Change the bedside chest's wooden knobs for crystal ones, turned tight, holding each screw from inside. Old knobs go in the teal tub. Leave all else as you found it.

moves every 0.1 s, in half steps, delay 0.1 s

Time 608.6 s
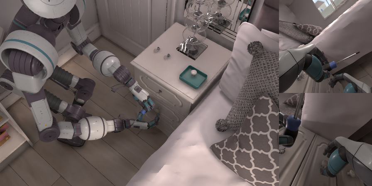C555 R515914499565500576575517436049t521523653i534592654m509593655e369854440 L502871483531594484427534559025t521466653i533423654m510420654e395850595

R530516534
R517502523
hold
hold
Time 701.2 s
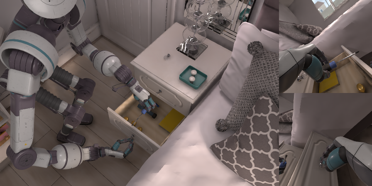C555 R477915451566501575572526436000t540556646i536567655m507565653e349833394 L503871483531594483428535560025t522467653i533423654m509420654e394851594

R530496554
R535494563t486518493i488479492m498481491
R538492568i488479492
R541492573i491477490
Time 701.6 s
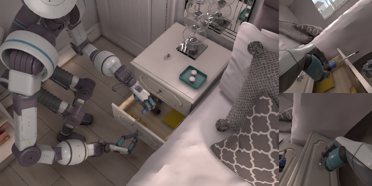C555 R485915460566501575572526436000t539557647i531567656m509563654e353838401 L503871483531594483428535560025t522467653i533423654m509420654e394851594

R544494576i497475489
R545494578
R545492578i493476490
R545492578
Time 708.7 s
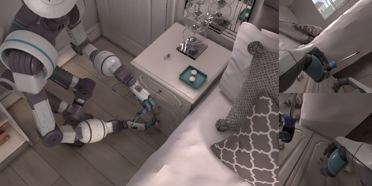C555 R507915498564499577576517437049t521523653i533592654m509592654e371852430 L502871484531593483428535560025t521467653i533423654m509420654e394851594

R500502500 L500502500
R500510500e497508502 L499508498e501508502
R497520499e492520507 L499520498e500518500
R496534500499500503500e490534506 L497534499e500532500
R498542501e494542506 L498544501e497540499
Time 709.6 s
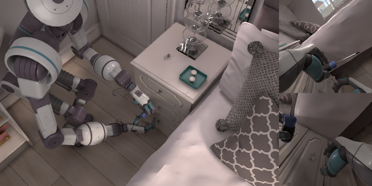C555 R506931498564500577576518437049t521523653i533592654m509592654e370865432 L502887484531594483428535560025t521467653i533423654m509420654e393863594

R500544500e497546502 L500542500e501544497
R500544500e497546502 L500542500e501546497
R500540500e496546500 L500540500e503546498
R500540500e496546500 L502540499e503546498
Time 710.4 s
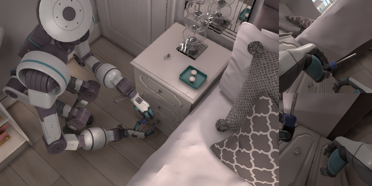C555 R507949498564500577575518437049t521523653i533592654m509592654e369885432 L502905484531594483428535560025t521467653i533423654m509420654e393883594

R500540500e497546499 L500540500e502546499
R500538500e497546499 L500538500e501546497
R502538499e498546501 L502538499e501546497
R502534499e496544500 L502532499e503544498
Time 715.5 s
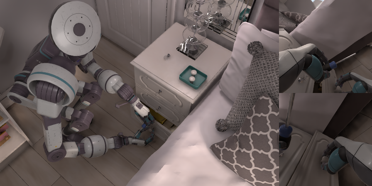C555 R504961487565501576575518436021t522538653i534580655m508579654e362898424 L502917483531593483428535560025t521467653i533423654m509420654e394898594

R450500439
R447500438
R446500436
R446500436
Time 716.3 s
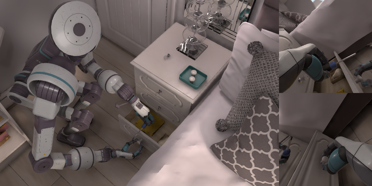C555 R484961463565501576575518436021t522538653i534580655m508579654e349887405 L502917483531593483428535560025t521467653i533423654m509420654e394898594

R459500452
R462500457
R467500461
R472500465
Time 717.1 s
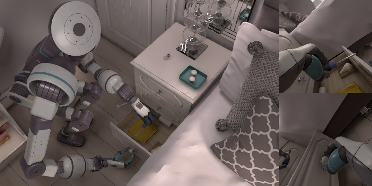C555 R472961450565501576575518436021t522538653i534580655m508579654e344880396 L502917483531593483428535560025t521467653i533423654m509420654e394898594

R488500486
R490500490
R493500492
hold
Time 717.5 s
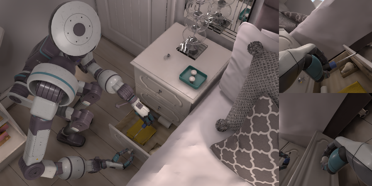C555 R471961448565500576575518436021t522538653i534580655m508579654e344879395 L502917483531593483428535560025t521467653i533423654m509420654e394898594

hold
L508514518508494502500
L515534535516488505500
L512564530516490507500
L504586516510496510500
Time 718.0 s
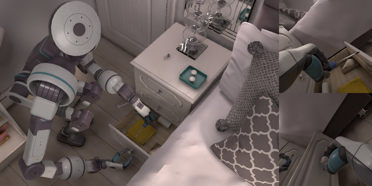C555 R471961448565500576575518436021t522538653i534580655m508579654e344879395 L504922488530595491425529559025t521467653i533423654m509420654e393898592

L501600506504500511500
Ri496480493m500483493 L502600503500500512500
L504596503496500514500
L504588500493502513500
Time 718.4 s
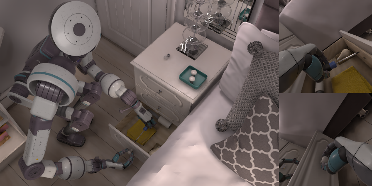C555 R471961448565500576575518436021t522538653i534580655m509579654e344879395 L505943490521598494422521559025t521467653i533423654m509420654e395899591

L504572500491502509500
L503554501492502507500
L501528502496502505500
L500508500
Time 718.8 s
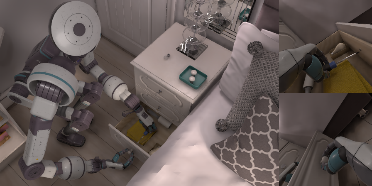C555 R471961448565500576575518436022t522538653i533580655m509579654e344879395 L505958489515598489422518559025t521467653i533423654m509420654e398899593

hold
hold
hold
L499500498
L498500497
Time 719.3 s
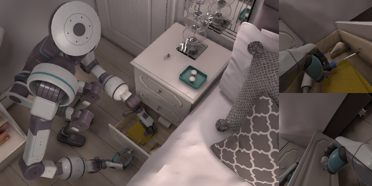C555 R471961448565500576575518436022t522538653i533580655m509579654e344879395 L505958489514598489422518560025t521467653i533423654m509420654e398899593

L495500496
L495498496
L497498495
L497498495
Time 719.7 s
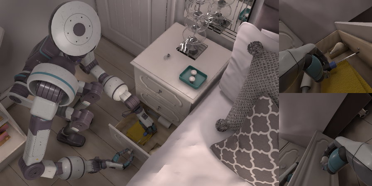C555 R471961448565500576575518436022t522538653i533580655m509579654e344879395 L504958488514598489422518560025t521467653i533423654m509420654e398899592

L495500496
L495500496
L498500497
R500500500 L500500500
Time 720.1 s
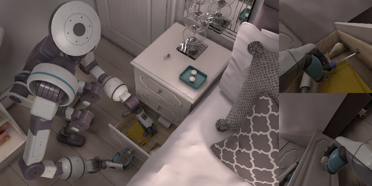C555 R471961448565500576575518436021t522538653i533580655m509579654e344879395 L504958487514598489422518560025t521467653i533423654m509420654e397899592

hold
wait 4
L503498505
L507498508
L511494503
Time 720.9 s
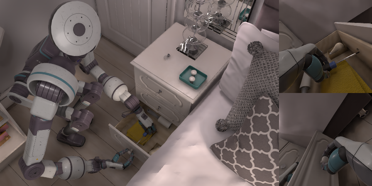C555 R471961448565500576575518436022t522538653i533580655m509579654e344879395 L505958488514598489422518560025t521467653i533423654m509420654e398899593

L510490494
L508490493
L504492495
L502496495
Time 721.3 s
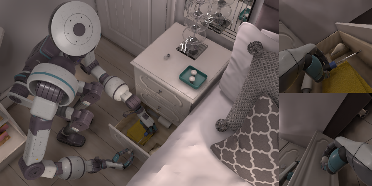C555 R471961448565500576575518436022t522538653i533580655m509579654e344879395 L506956487514598489422518560025t521467653i533423654m509420654e399899592

L496498493
hold
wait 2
L500500500
L502500503
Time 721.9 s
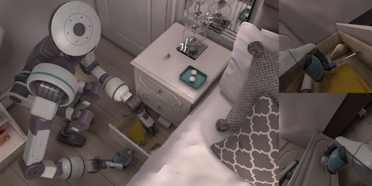C555 R471961448565500576575518436022t522538653i533580655m509579654e344879395 L506956487514598489422518560025t521467653i533423654m509420654e399899591

L500500500
L498500497
hold
hold
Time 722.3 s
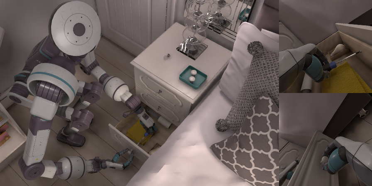C555 R471961448565500576575518436022t522538653i533580655m509579654e344879395 L506956487514598489422518560025t521467653i533423654m509420654e399899591

L498500501
L502502503
L500502500
L498500497
hold
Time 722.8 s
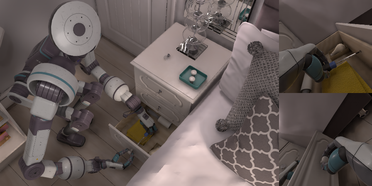C555 R471961448565500576575518436022t522538653i533580655m509579654e344879395 L506956487514598489422518560025t521467653i533423654m509420654e399899591

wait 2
L498498501
L502498503
L500500500
L498500497
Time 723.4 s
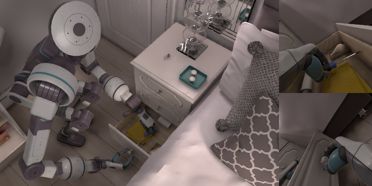C555 R471961448565500576575518436022t522538653i533580655m509579654e344879395 L506956487514598489422518560025t521467653i533423654m509420654e399899591

hold
hold
L500500500
L502502503
L500502500
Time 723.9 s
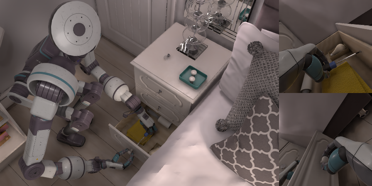C555 R471961448565500576575518436022t522538653i533580655m509579654e344879395 L506956487514598489422518560025t521467653i533423654m509420654e399899591

L496500497
hold
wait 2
L500498500
L502498503
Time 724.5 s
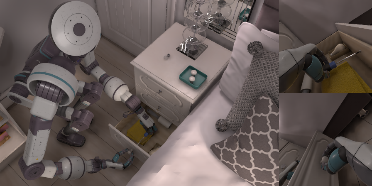C555 R471961448565500576575518436022t522538653i533580655m509579654e344879395 L506956487514598489422518560025t521467653i533423654m509420654e399899591

L500498500
L498498497
hold
hold
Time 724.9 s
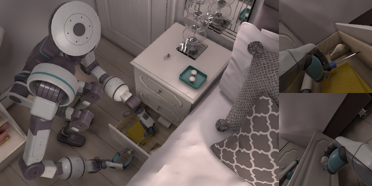C555 R471961448565500576575518436022t522538653i533580655m509579654e344879395 L506956487514598489422518560025t521467653i533423654m509420654e399899591

hold
L500498500
L501498502
L500498500
L496500497
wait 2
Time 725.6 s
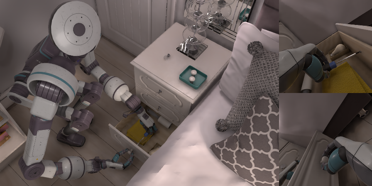C555 R471961448565500576575518436022t522538653i533580655m509579654e344879395 L506956487514598489422518560025t521467653i533423654m509420654e399899591

hold
L500502500
L502504503
L500504500
L498500497
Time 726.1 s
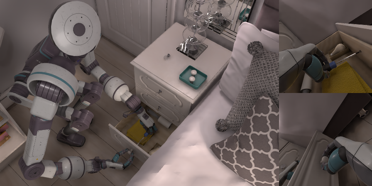C555 R471961448565500576575518436022t522538653i533580655m509579654e344879395 L506956487514598489422518560025t521467653i533423654m509420654e399899591

hold
L496500497
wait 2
L500498500
L504498503
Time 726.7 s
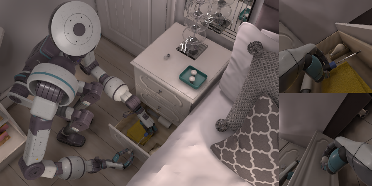C555 R471961448565500576575518436022t522538653i533580655m509579654e344879395 L506956487514598489422518560025t521467653i533423654m509420654e399899591

L502498499
L498498497
hold
hold
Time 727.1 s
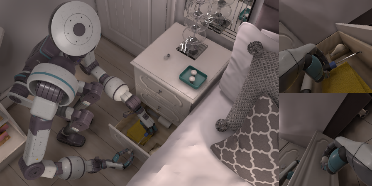C555 R471961448565500576575518436022t522538653i533580655m509579654e344879395 L506956487514598489422518560025t521467653i533423654m509420654e399899591

hold
L498498501
L500498504
L498498501
L498498497
hold
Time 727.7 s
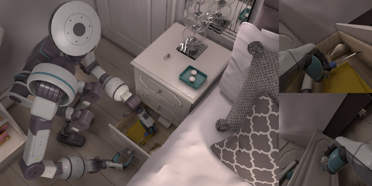C555 R471961448565500576575518436022t522538653i533580655m509579654e344879395 L506955487514598489422518560025t521467653i533423654m509420654e399899591

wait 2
L500502500
L502504503
L500504500
L496502497
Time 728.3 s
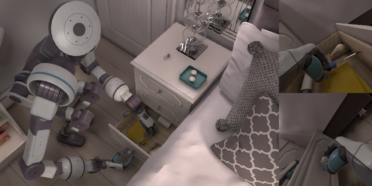C555 R471961448565500576575518436022t522538653i533580655m509579654e344879395 L506956487514598489422518560025t521467653i533423654m509420654e399899591

hold
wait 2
L500498500
L503496501
L500496500
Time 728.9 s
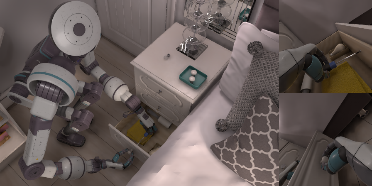C555 R471961448565500576575518436022t522538653i533580655m509579654e344879395 L506956487514598489422518560025t521467653i533423654m509420654e399899591

L498498497
hold
hold
hold
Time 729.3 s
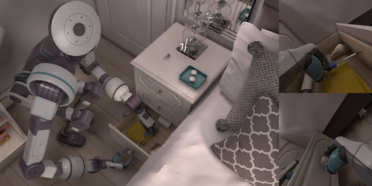C555 R471961448565500576575518436022t522538653i533580655m509579654e344879395 L506956487514598489422518560025t521467653i533423654m509420654e399899591

Rt505535486m499483492 L498500501
L500502504
L500502500
L498502497
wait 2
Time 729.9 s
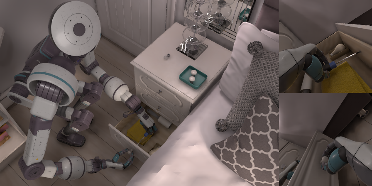C555 R471961448565500576575518436021t522538653i533580655m509579654e344879395 L506956487514598489422518560025t521467653i533423654m509420654e399899591

hold
L500498500
L502498503497500499500
L500500504494500494500
L496500505491500489500
L493500499492500490500
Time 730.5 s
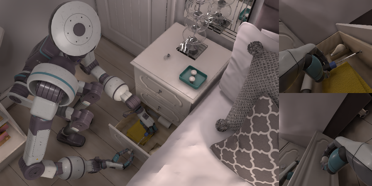C555 R471961448565500576575518436021t522538653i533580655m509579654e344879395 L506956487517598486422522559025t521467653i533423654m509420654e397899592

L495498496
L498500497
hold
hold
hold
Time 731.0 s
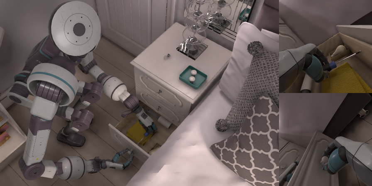C555 R471961448565500576575518436021t522538653i533580655m509579654e344879395 L506956487520597484423526558025t521467653i533423654m509420654e395899592

L500500500
L503500501
L500500500
L498500497
hold
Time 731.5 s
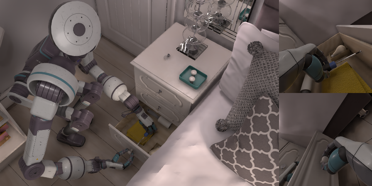C555 R471961448565500576575518436021t522538653i533580655m509579654e344879395 L506956487520597484423526558025t521467653i533423654m509420654e395899592

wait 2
L498500501
L500500504
L498500501
L498500497
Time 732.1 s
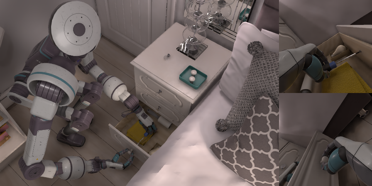C555 R471961448565500576575518436021t522538653i533580655m509579654e344879395 L506956487520597484423526558025t521467653i533423654m509420654e395898593

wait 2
L496500497
hold
L499500498
L500500500
L501500502
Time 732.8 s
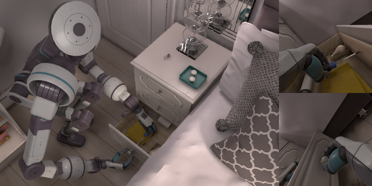C555 R471961448565500576575518436021t522538653i533580655m509579654e344879395 L506956487520597484423526558025t521467653i533423654m509420654e395899592

L500500500
L498500497
hold
hold
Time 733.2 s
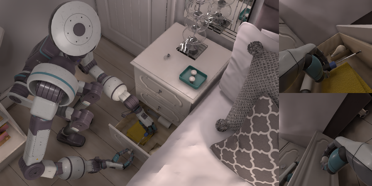C555 R471961448565500576575518436021t522538653i533580655m509579654e344879395 L506956487520597484423526558025t521467653i533423654m509420654e395899592

L500498500
L501496502
hold
L496498497
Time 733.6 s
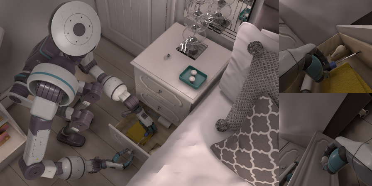C555 R471961448565500576575518436021t522538653i533580655m509579654e344879395 L506956487520597484423526558025t521467653i533423654m509420654e395899592

hold
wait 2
L500502500
L502502503
L500502500
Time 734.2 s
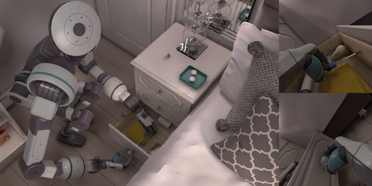C555 R471961448565500576575518436021t522538653i533580655m509579654e344879395 L506956487520597484423526558025t521467653i533423654m509420654e395899593

L498500497
hold
hold
L498498501
L501498502
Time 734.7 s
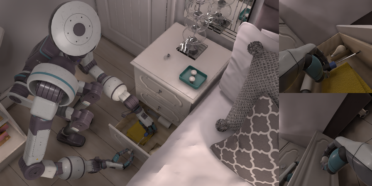C555 R471961448565500576575518436021t522538653i533580655m509579654e344879395 L506956487520597484423526558025t521467653i533423654m509420654e395899592

L500500500
L498500497
hold
hold
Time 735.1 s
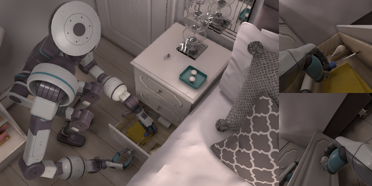C555 R471961448565500576575518436021t522538653i533580655m509579654e344879395 L506956487520597484423526558025t521467653i533423654m509420654e395899592

L499500503
L502500503
L505498502504500507500
L506498499510500513500
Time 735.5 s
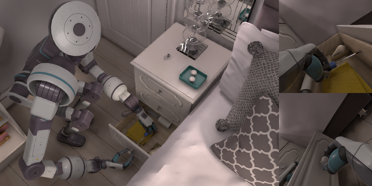C555 R471961448565500576575518436021t522538653i533580655m509579654e344879395 L506956487518597485423524559025t521467653i533423654m509420654e397899592

L506496494513500516500
L503498494513500516500
L502498495509500511500
L498498497
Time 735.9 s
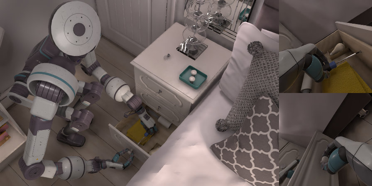C555 R471961448565500576575518436021t522538653i533580655m509579654e344879395 L506956486508599493421511560025t521467653i533423654m509420654e402900589

hold
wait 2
L500500500
L502500503
L500500500
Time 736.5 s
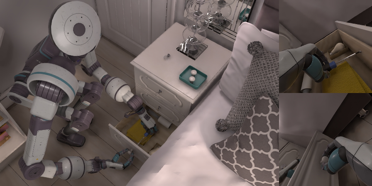C555 R471961448565500576575518436021t522538653i533580655m509579654e344879395 L506956487508599493421510560025t521467653i533423654m509420654e403900589

L498500497
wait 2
L500500500
L501502502
L500502500
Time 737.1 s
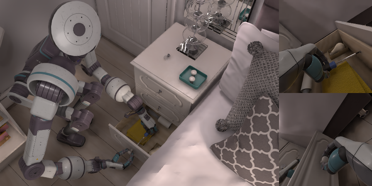C555 R471961448565500576575518436021t522538653i533580655m509579654e344879395 L506956486508599493421510560025t521467653i533423654m509420654e403900589

L496500497
hold
hold
hold
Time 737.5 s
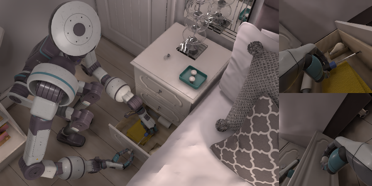C555 R471961448565500576575518436021t522538653i533580655m509579654e344879395 L506956486508599493421511560025t521467653i533423654m509420654e402900589

L500500500
L501498502
L500498500
L498498497
hold
L496500497
